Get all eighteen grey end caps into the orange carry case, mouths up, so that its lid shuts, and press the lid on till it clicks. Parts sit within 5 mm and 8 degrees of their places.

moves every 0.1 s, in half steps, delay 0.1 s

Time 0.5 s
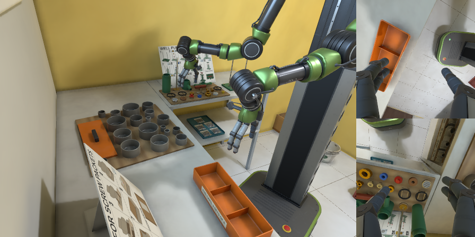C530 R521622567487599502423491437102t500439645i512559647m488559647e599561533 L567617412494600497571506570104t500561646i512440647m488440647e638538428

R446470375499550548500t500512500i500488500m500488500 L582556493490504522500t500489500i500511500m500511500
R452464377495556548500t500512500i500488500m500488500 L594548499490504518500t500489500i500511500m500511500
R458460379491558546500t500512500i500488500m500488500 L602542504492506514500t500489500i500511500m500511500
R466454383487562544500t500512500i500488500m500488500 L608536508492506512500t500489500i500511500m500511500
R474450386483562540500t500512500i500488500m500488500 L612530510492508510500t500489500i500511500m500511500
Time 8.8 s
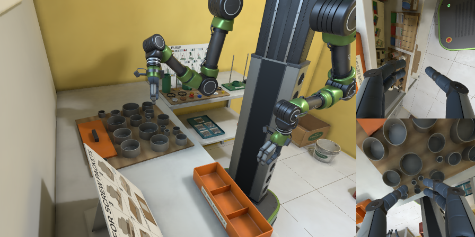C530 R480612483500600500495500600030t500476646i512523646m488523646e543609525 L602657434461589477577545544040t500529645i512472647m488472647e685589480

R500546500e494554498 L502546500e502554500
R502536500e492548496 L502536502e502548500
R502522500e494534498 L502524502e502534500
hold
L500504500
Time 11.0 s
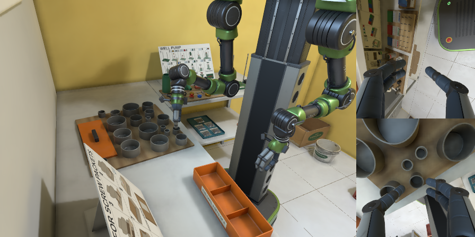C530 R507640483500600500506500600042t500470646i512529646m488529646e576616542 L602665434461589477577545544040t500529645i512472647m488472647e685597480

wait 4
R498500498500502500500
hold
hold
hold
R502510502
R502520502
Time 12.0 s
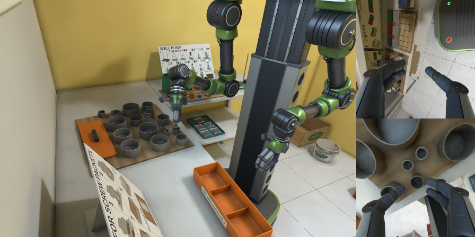C530 R506641483500600500507500600042t500470646i512529646m488529646e576616542 L602665434461589477577545544040t500529645i512472647m488472647e685597480

R502530504
R500536502
R500534500
R500530500
R500520500
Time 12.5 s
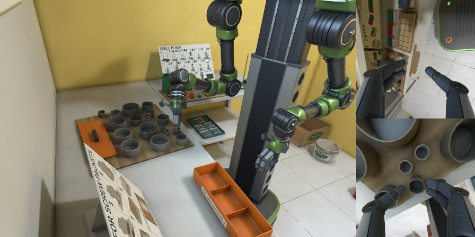C530 R506647483500600500507500600042t500470646i512529646m488529646e578615544 L602665434461589477577545544040t500529645i512472647m488472647e685597480

R500512500t500504500i500496500m500496500
R500506500t500512500i500489500m500489500
R500504500t500512500i500489500m500489500
Rt500512500i500488500m500488500
Rt500504498i500498499m500498499
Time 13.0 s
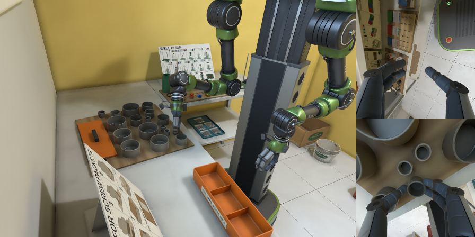C530 R506649483500600500507500600030t500476647i512523648m488523648e579615544 L602665434461589477577545544040t500529645i512472647m488472647e685597480

Rt500509496i500495497m500495497
R500502500t500514494i500491496m500491496
R500490500m500490497
R500474502i500490497
R500446500t500512496
R502426492m500489497
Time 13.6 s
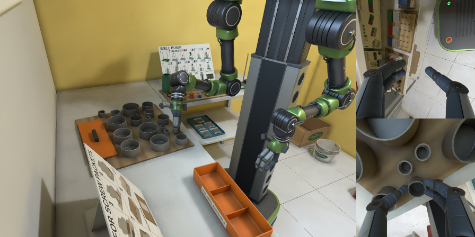C530 R506647483500600500507500600029t500477645i512524646m488524646e578615544 L602665434461589477577545544040t500529645i512472647m488472647e685597480

R511428462500504502500
R521444430500508500500
R529472408500510500500
R527490404500510500500
R521508426
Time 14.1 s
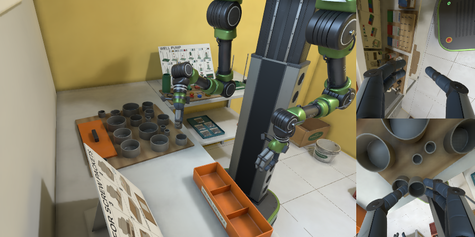C530 R510635472500600501511499599029t500477645i512524646m488524646e567617542 L602665434461589477577545544040t500529645i512472647m488472647e685597480

R513518454498504500500
R508516480
R504510494
hold
hold
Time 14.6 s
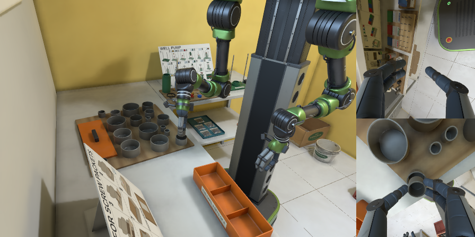C530 R512638464499600500514500599029t500477645i512524646m488524646e565618541 L602665434461589477577545544040t500529645i512472647m488472647e685597480

hold
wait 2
R500510502t500515494i500487496m500487496
R498522502t500516494m500486496
R498530502i500486496
R498530500
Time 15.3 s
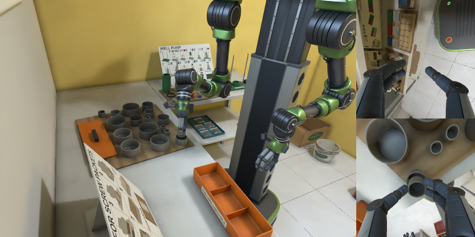C530 R512640464500600500514500599029t500478645i512524646m488524646e566617542 L602665434461589477577545544040t500529645i512472647m488472647e685597480

R500524500
R500518500t500512496i500489497m500489497
Rt500504499i500496499m500496499
Rt500499500i500501500m500501500
Rt500498500i500502500m500502500
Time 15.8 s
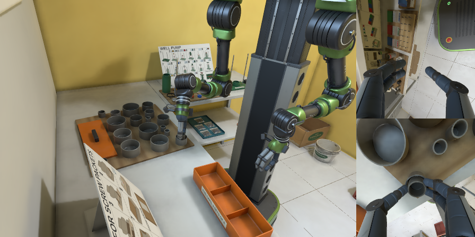C530 R512644464500600500514500599030t500477645i512524646m488524647e567617543 L602665434461589477577545544040t500529645i512472647m488472647e685597480

Rt500497500i500503500m500503500
Rt500496500i500504500m500504500
Rt500488500i500512500m500512500
Rt500488500m500510500
hold
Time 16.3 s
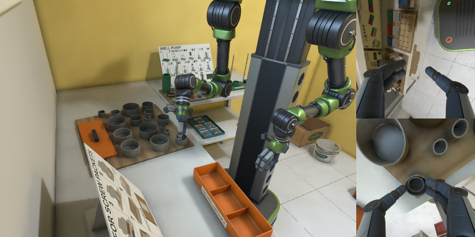C530 R512644464499600500514500599048t500468645i512532647m488533647e567617543 L602665434461589477577545544040t500529645i512472647m488472647e685597480

Ri500503500
R500502500
R502512502
R502524504
R504524504
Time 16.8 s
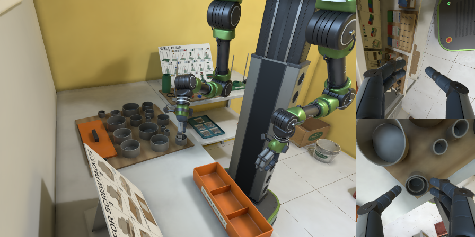C530 R512645464500600500514500599058t500462645i512537647m488537647e568617544 L602665434461589477577545544040t500529645i512472647m488472647e685597480

R502516502t500504500i500496500m500496500
Rt500512500i500488500m500488500
R500504500i500488500m500488500
Rt500512500i500488500m500488500
Rt500505499i500496499m500496499
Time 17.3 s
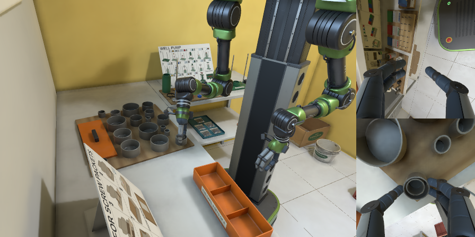C530 R512648464499600500514500599046t500468646i512531648m488531648e568617545 L602665434461589477577545544040t500529645i512472647m488472647e685597480

Rt500512496i500492497m500491497
R500500500t500518494i500487496m500486496
R500488500
R500468502t500518495i500486496m500485496
R498436504500502500500
R492414512
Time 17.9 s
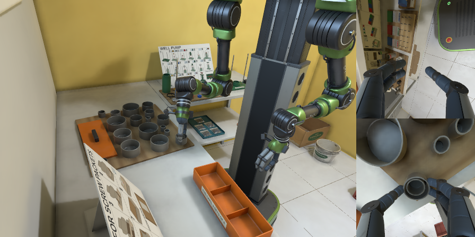C530 R512645465500600500514500599045t500469645i512531646m488531647e568617544 L602665434461589477577545544040t500529645i512472647m488472647e685597480

R475422544500506498500
R455448581500508498500
R440476609502510500500
R436490621502512500500
R434498625502512500500
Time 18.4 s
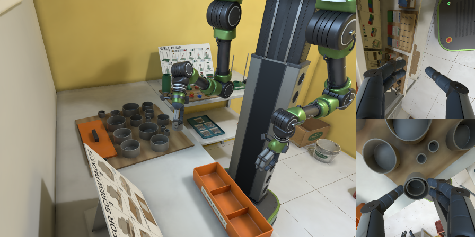C530 R505633477500600499519501598045t500469645i512531646m488531647e570617540 L602665434461589478577545544040t500529645i512472647m488472647e685597480

R434500625502512500500
R436502619502512500500
R442504609502510500500
R455512583502508500500
R471518554
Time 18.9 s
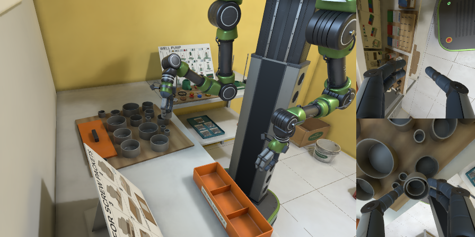C530 R492633502501600499527500596045t500469645i512531646m488531647e571618533 L602665434461589478577545544040t500529645i512472647m488472647e685597480

R486516526
R496510510
hold
hold
hold
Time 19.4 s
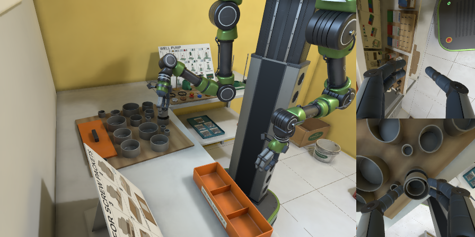C530 R489636507500600500528500596045t500469645i512531646m488531647e570618532 L602665434461589477577545544040t500529645i512472647m488472647e685597480

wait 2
R500514502t500521493i500483496m500482495
R500526502500502502500t500522493i500482496m500481495
R502536502
R502536502
R502528500500500500500t500522493
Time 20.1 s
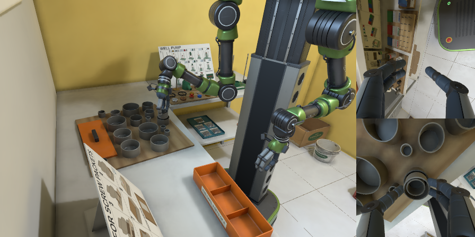C530 R489641507500600500529500596044t500469645i512531646m488531647e574617532 L602665434461589477577545544040t500529645i512472647m488472647e685597480

R502520500t500517496i500486497m500485497
R500510500t500506499i500495499m500495499
Rt500499500i500501500m500501500
Rt500498500i500502500m500502500
Rt500497500i500503500m500503500
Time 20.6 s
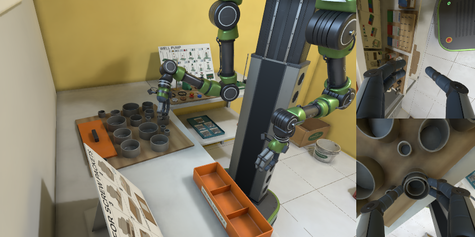C530 R489643507500600500529500596048t500467645i512532647m488532647e575617532 L602665434461589477577545544040t500529645i512472647m488472647e685597480

Rt500497500i500504500m500504500
Rt500489500i500511500m500512500
Ri500509500m500510500
hold
Rm500502500
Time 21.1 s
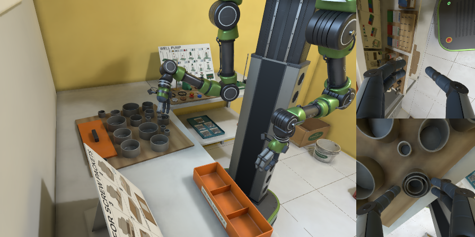C530 R489643507500600500529500596070t500456645i512542647m488544647e575617532 L602665434461589477577545544040t500529645i512472647m488472647e685597480

R500502500
R500512500i500501500
R498524502
R498524502
R500516502t500505501i500496500m500496500
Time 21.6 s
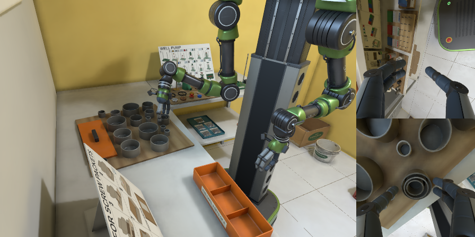C530 R489647507500600500529500596071t500456645i512543647m488544647e575617532 L602665434461589477577545544040t500529645i512472647m488472647e685597480

R500508500t500513501i500488500m500488500
Ri500488500m500488500
Rt500507500i500488500m500498500
R500502500t500508498i500495499m500494499
Rt500517496i500489498m500487498
R500500500t500524493i500483496m500480496
R500490500
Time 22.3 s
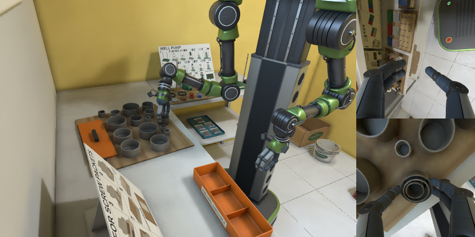C530 R489647507500600500529500596057t500464645i512537647m488539647e576617532 L602665434461589477577545544040t500529645i512472647m488472647e685597480

R500474500t500524494i500481496m500479496
R500444500t500523494
R500424494
R499422464500502500500
R499438430500504500500
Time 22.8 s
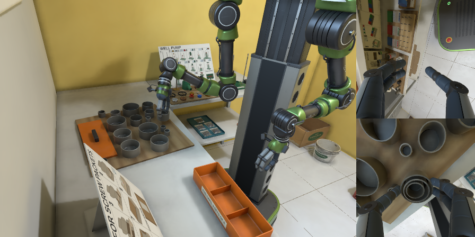C530 R489635504500600500529500596057t500464645i512537647m488539647e571617532 L602665434461589477577545544040t500529645i512472647m488472647e685597480

R496464398500506500500
R496482382500506500500
R496494374498506500500
R496498372498508500500
R498500372498508500500
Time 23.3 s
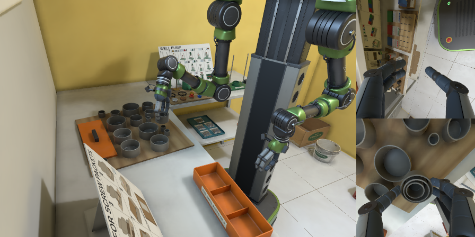C530 R488632482500600501533499594057t500464645i512537647m488539647e561619533 L602665434461589477577545544040t500529645i512472647m488472647e685597480

R496500372498508500500
R496500380498506500500
R496500392498506500500
R499506418
R499510446498504500500
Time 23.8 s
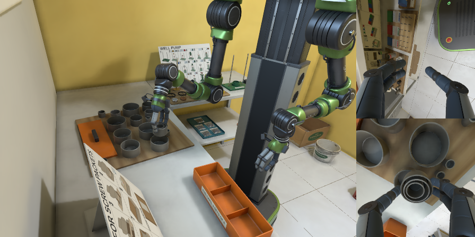C530 R487633457500600501538499593057t500464645i512537647m488539647e550618525 L602665434461589478577545544040t500529645i512472647m488472647e685597480

R500510474
hold
hold
hold
hold
hold
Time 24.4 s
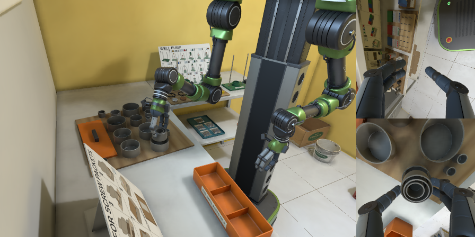C530 R487634455500600500539500592057t500464645i512537647m488539647e549618524 L602665434461589478577545544040t500529645i512472647m488472647e685597480

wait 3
R502498502
hold
hold
R500512502t500526493i500478495m500476495
R500528502t500527493i500477495
R500538502
R500538504
R500528504
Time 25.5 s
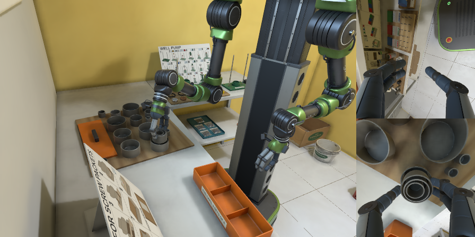C530 R487639455500600500539500592057t500464645i512537647m488539647e551618526 L602665434461589478577545544040t500529645i512472647m488472647e685597480

R502522504t500521495i500483497m500481497
Rt500507499i500494499m500494499
Rt500499500i500501500m500501500
Rt500498500i500502500m500502500
Rt500497500i500503500m500503500
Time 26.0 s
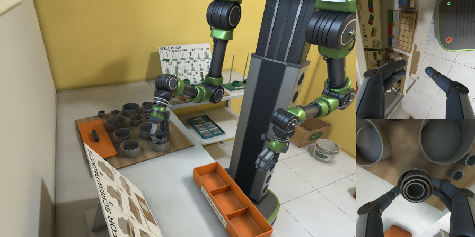C530 R487642456500600500539500592060t500462645i512538647m488540647e552619527 L602665434461589478577545544040t500529645i512472647m488472647e685597480

Rt500497500i500504500m500504500
Rt500487500i500511500m500511500
Rt500487500i500511500
Rt500490500m500507500
Ri500504500
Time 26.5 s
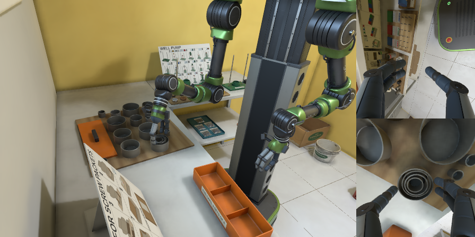C530 R487642456500600500539500592085t500449645i512550647m488551647e552619527 L602665434461589478577545544040t500529645i512472647m488472647e685597480

hold
hold
R500502500
R502512500
R504522500
R504522500
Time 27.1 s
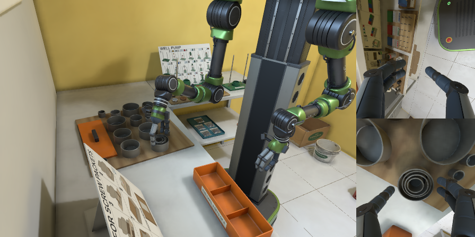C530 R488644455500600500539500592087t500447645i512551647m488552647e553619527 L602665434461589478577545544040t500529645i512472647m488472647e685597480

R502516500t500505501i500496500m500497500
Rt500513501i500489500m500489500
R500504502t500512500i500489500
R502502502t500498500i500488500m500489500
Rt500508499i500493500m500494500
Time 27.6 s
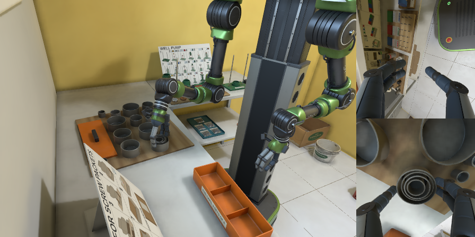C530 R488646455500600500539500592076t500451646i512544647m488544647e553619528 L602665434461589478577545544040t500529645i512472647m488472647e685597480

Rt500521497i500486499m500487499
R500498500t500533494i500482498m500483498
R500486500i500481498m500481498
R500466502t500531494i500477497m500478497
R498432506i500475497m500476497
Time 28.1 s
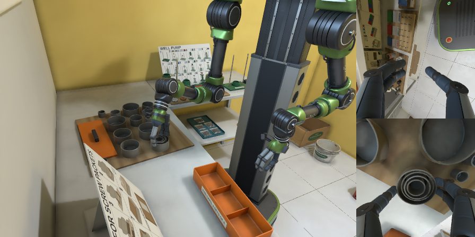C530 R488643455500600500539500592073t500455645i512545647m488546647e553619527 L602665434461589478577545544040t500529645i512472647m488472647e685597480

R490410516
R471420546500504500500
R449448581500508500500
R436478603500508500500
R434492607500508500500
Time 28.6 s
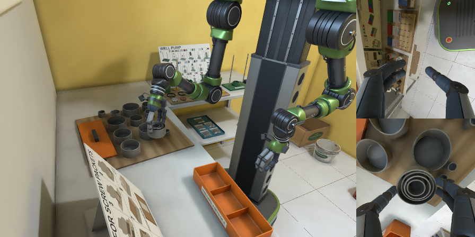C530 R481631466500600500542500591073t500455645i512545647m488546647e549618525 L602665434461589478577545544040t500529645i512472647m488472647e685597480

R447500587502506500500
R463504561502506500500
R480504532
hold
hold
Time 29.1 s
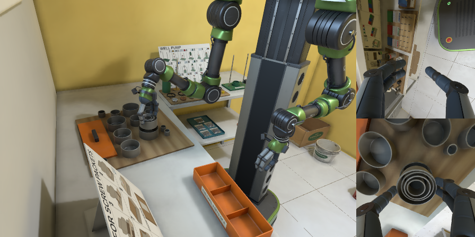C530 R473632478500600500545500589073t500455645i512545647m488546647e548618527 L602665434461589478577545544040t500529645i512472647m488472647e685597480

hold
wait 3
R502508498
R502518498
R502530498
R502534500
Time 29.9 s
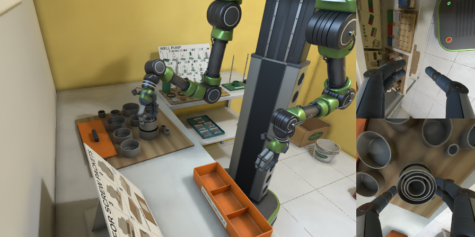C530 R473635478500600500545500589073t500455645i512545647m488546647e549618527 L602665434461589478577545544040t500529645i512472647m488472647e685597480

R502536500
R502532500
R502524500
R502518500t500522497i500481498m500482498
Rt500508500i500494500m500494500
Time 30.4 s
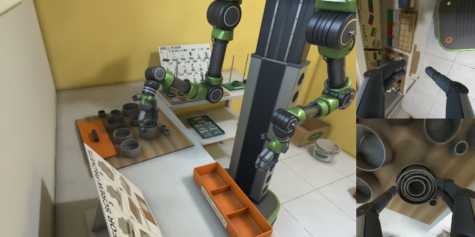C530 R473641478500600500545500589073t500455645i512545647m488546647e552619528 L602665434461589478577545544040t500529645i512472647m488472647e685597480

Rt500499500i500501500m500501500
Rt500498500i500502500m500502500
Rt500497500i500503500m500503500
Rt500496500i500504500m500504500
Rt500494500i500504500m500504500
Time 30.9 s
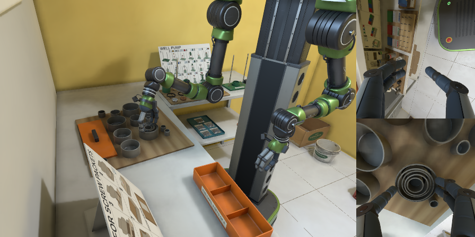C530 R473641478500600500545500589081t500451645i512549647m488549647e552619529 L602665434461589477577545544040t500529645i512472647m488472647e685597480

R500500500m500502500
hold
Rt500500501
R502498500
R508488502
R518480502500504502500t500504500i500497500m500497500
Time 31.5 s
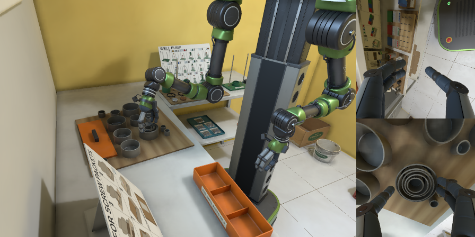C530 R473641478500600500545500589087t500447646i512551647m488551647e552619529 L602665434461589477577545544040t500529645i512472647m488472647e685597480

R546478505500510502500t500511500i500489500m500489500
R576484507500516500500t500511500m500489500
R598490508500520500500t500511500i500489500m500489500
R604498508500522500500t500512500i500488500m500488500
R584506507500518500500t500512500i500488500m500488500
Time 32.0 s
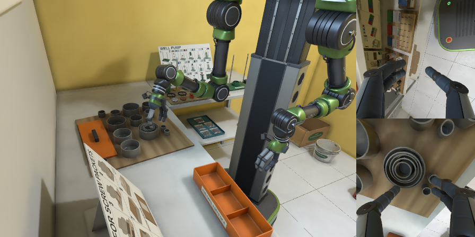C530 R490638479499600501555500583054t500464646i512535647m488535647e564618535 L602665434461589477577545544040t500529645i512472647m488472647e685597480

R556512505500512500500t500512500i500488500m500488500
R528512502t500504499i500497499m500497499
Rt500512497i500490498m500490498
Rt500503499i500498499m500498499
Rt500511497i500491498m500491498
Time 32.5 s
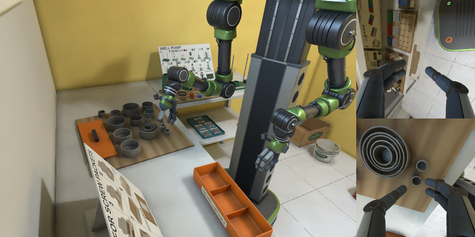C530 R495640480499600501558500581030t500477644i512525646m488524646e570617541 L602665434461589477577545544040t500529645i512472647m488472647e685597480

Rt500498502i500499501m500499501
Rt500505500i500496500m500496500
Rt500495502i500502501m500502501
Rt500497501
hold
hold
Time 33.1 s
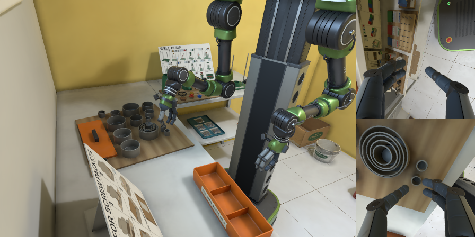C530 R495640480499600501558500581030t500476646i512523646m488523646e570617541 L602665434461589477577545544040t500529645i512472647m488472647e685597480

hold
hold
hold
R500500500
R500500498
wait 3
R500512502
R500522502498500498500
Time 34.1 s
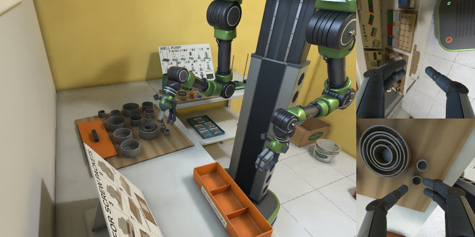C530 R495640479499600501558500581030t500476646i512523646m488523646e570617541 L602665434461589477577545544040t500529645i512472647m488472647e685597480

R500536502
R500540500
R500540500
R500534500
R500524502
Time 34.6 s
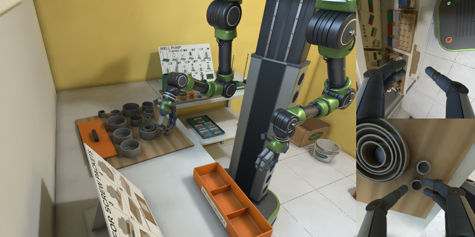C530 R495648479500600500558500581030t500476646i512523646m488523646e572617542 L602665434461589477577545544040t500529645i512472647m488472647e685597480

R500514502t500505500i500496501m500497501
R500508500t500512500i500489501m500489501
Ri500488500m500488500
R500502500t500503499i500498499m500498499
Rt500506496i500496497m500496497
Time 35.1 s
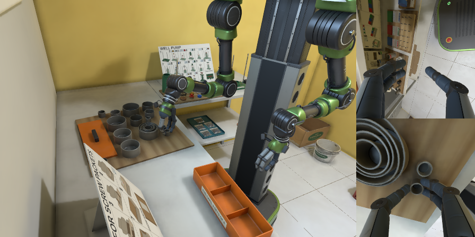C530 R495650479500600500558500581020t500481646i512519648m488519647e573616542 L602665434461589477577545544040t500529645i512472647m488472647e685597480

Rt500510494i500494496m500494496
R500498500i500493497m500492497
R500484500t500510496i500492497m500491497
R500466500t500509497i500491497
R496434496
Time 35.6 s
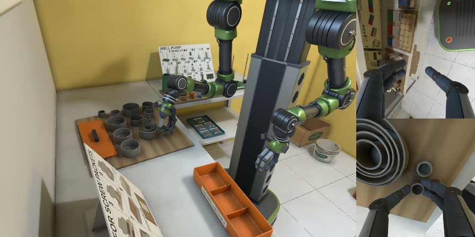C530 R495648479500600500558500581018t500483644i512519646m488519646e572616542 L602665434461589477577545544040t500529645i512472647m488472647e685597480

R488412488
R459422463
R431450435
R407478411
R398492402
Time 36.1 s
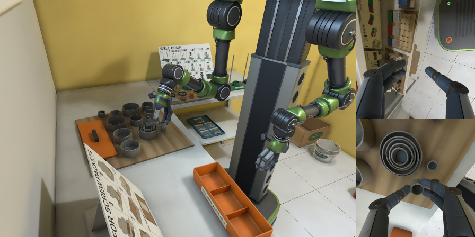C530 R486635471500600500558500581018t500483644i512518646m488519646e557619531 L602665434461589477577545544040t500529645i512472647m488472647e685597480

R396496400500498500500
R396498402
R396498402
R396498402500498502500
R396498402
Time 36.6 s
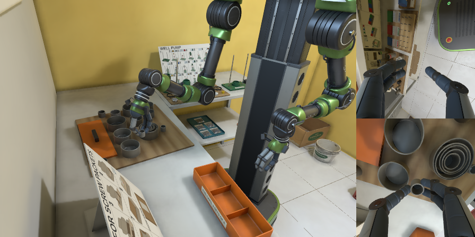C530 R462635447501600501557499582018t500483644i512518646m488519646e535615513 L602665434461589477577545544040t500529645i512472647m488472647e685597480

R396498402498498502500
R396498402498498502500
R399500404
R403502407
R413508417
